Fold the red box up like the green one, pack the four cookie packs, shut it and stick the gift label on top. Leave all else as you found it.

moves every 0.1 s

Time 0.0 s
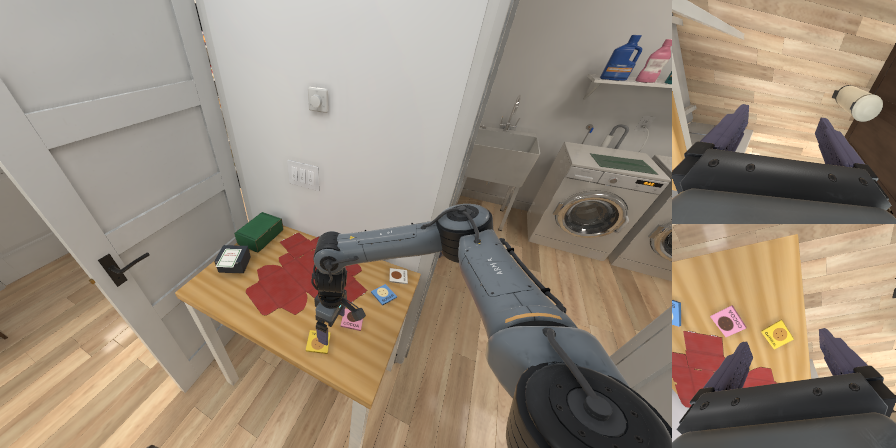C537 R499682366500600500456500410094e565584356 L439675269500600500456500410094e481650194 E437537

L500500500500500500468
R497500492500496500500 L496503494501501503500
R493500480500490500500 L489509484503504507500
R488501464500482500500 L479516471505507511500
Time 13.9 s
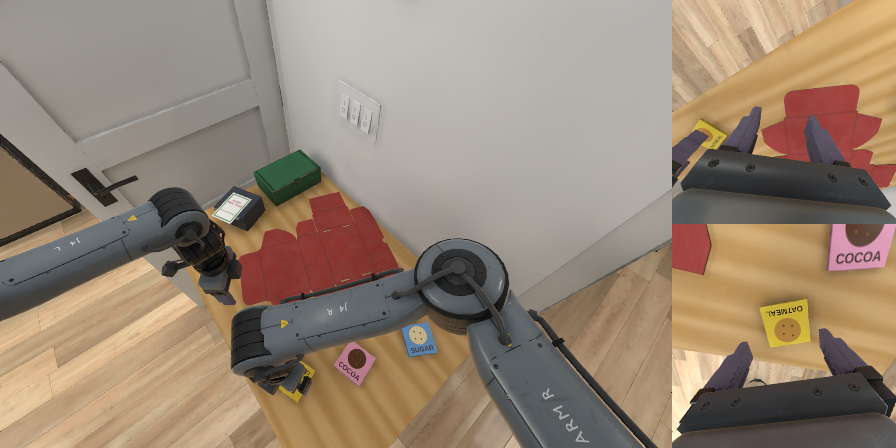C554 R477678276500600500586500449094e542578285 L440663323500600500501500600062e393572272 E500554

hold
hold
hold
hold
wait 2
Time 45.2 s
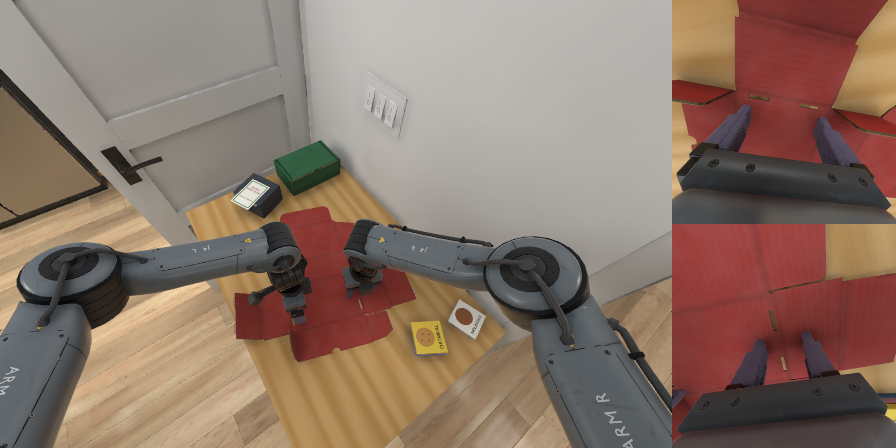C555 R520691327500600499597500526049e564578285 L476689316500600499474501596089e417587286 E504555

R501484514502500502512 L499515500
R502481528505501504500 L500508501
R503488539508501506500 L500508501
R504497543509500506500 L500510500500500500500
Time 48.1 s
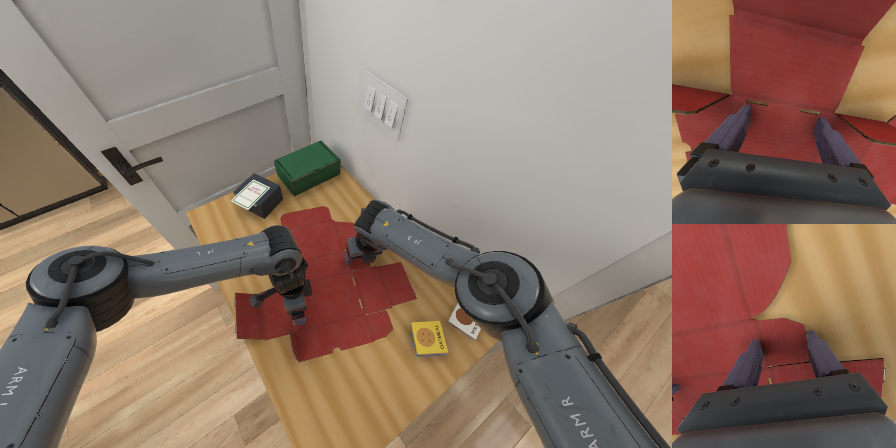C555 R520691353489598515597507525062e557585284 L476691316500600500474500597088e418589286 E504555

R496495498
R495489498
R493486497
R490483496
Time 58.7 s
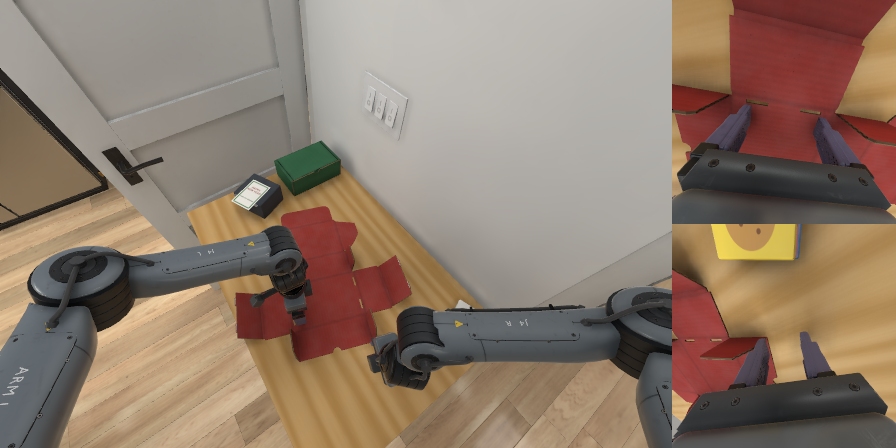C555 R530688284493597524526526407044e603590274 L476692316500600500474500597088e418589286 E504555

R502505499500501500500
hold
hold
R500499504
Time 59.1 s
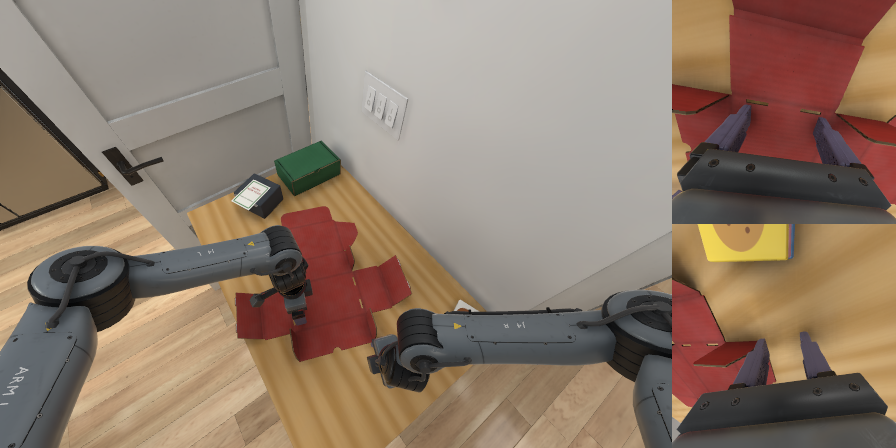C555 R530689284493597525525526407044e603591273 L476692316500600500474500597088e418589286 E504555

R498498508
R498494509
R499490507
R498485510
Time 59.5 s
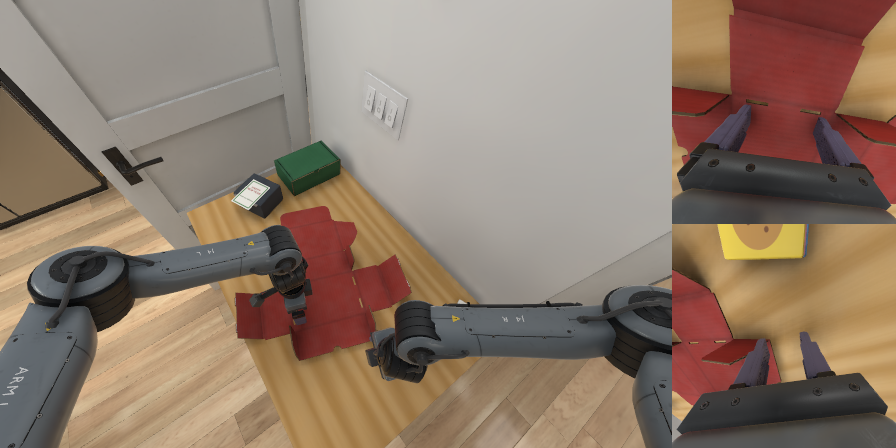C555 R530686287493597524525525407044e602589274 L476692316500600500473500596088e418589286 E504555

R497483513
R496483517
R495484519e495488505
R494487521e493487506
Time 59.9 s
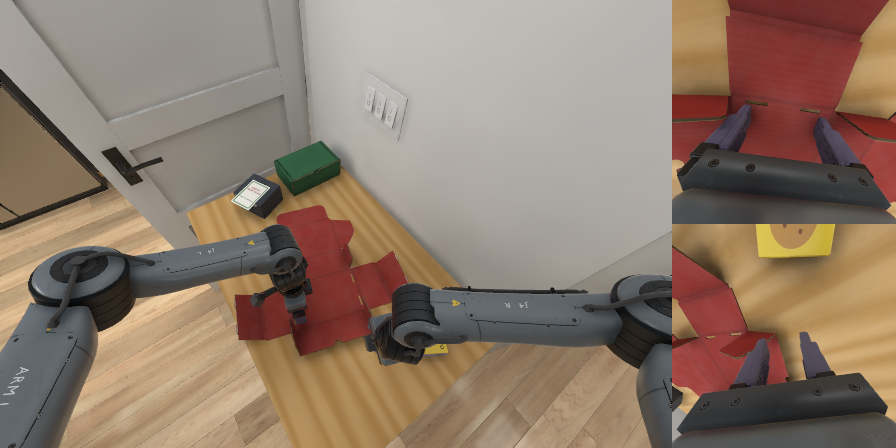C555 R528679294493597524525525406043e601584276 L476692317500600500472500596088e418589286 E504555

R494490524
R493495526
R494501526
R495506521
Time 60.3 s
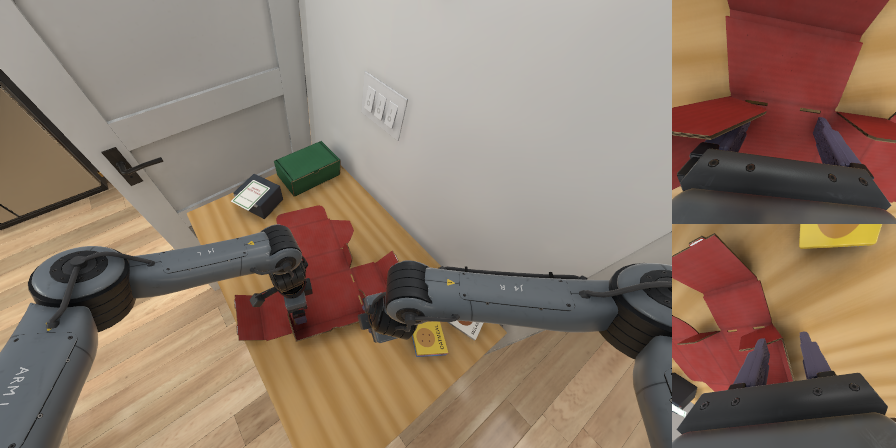C555 R525675305492596526525527407044e598581278 L476692317500600500472500596088e418589286 E504555

R498509514
R500510505
hold
hold
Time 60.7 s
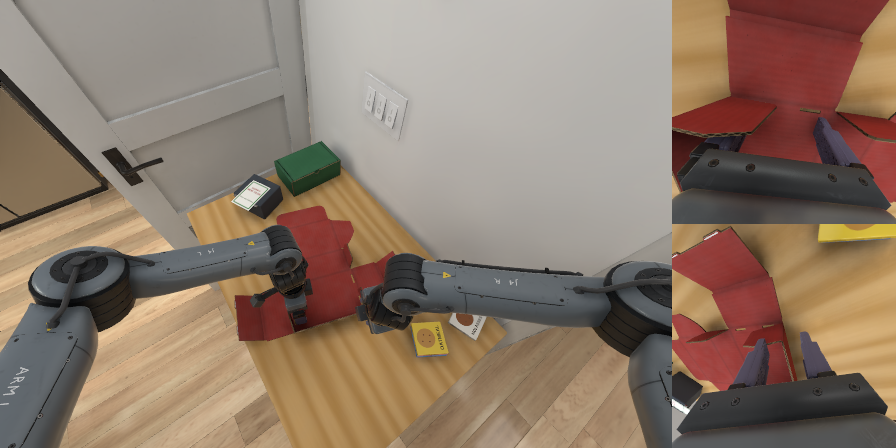C555 R524675308492596527525528407045e597581278 L476692317500600500472500596088e418589286 E504555

hold
R501510504
R498510512
R499510509
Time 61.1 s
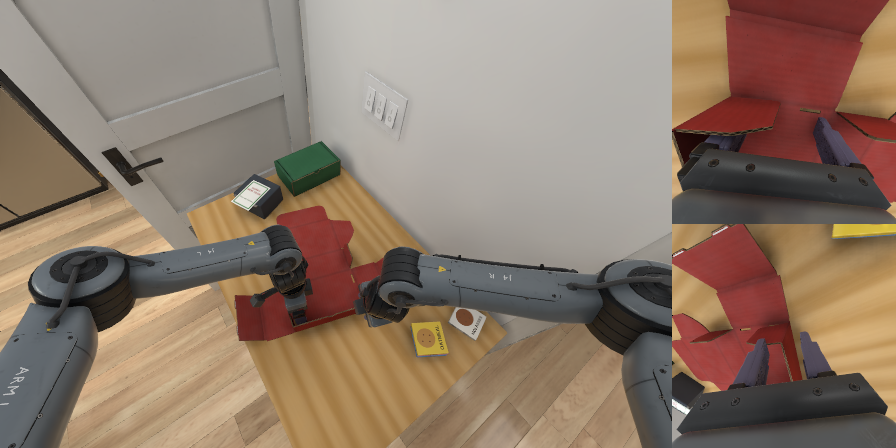C555 R522676312492596527525528407045e595581279 L476692317500600500472500596088e418589286 E504555

hold
hold
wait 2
R502507497498500499500
R501503508502497500500
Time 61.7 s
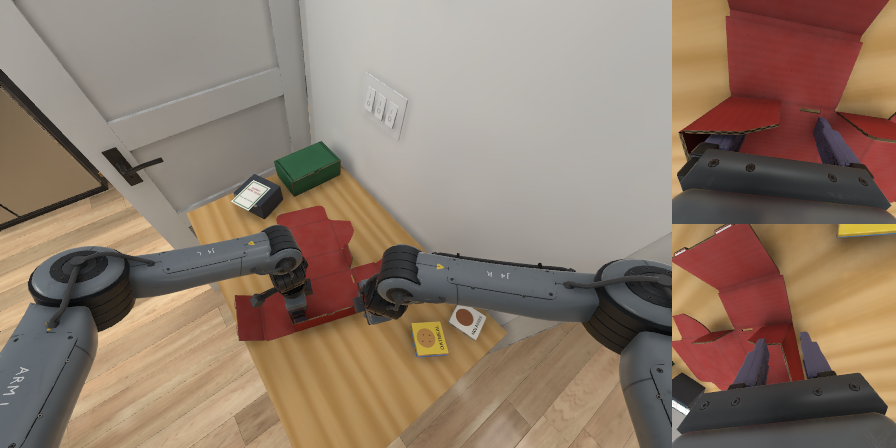C555 R522676313492596527525528407045e594581279 L476692317500600500472500596088e418589286 E504555

R500499519507495502500
R499495515510497503500
R496495503510499503500
R485497496e494499503
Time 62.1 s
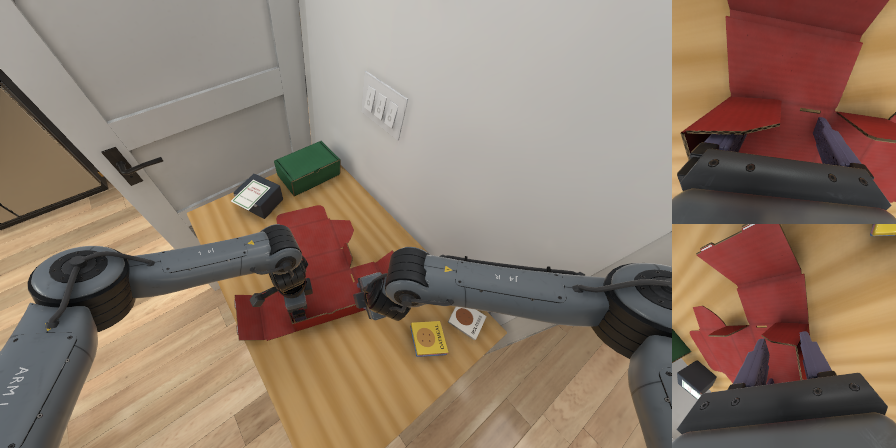C555 R521674318488592538528540413045e598581278 L476691317500600500472500596088e418589286 E504555

R473501492500500501500
R468510491492500498500
R471520492483500495500
R476526494478500493500
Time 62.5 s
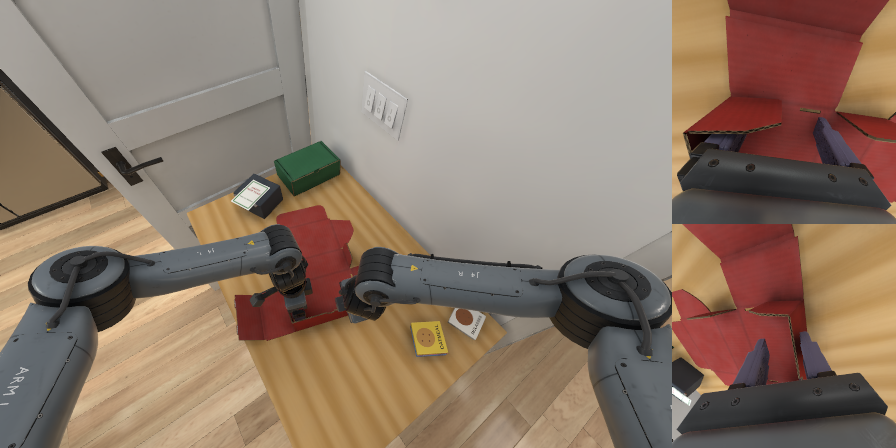C555 R510678315491596528529529409045e583584282 L476692317500600500472500596088e418589286 E504555

R483528495477500493500
R490525496482500496500
R496521498489500498500
R500517499495500499500
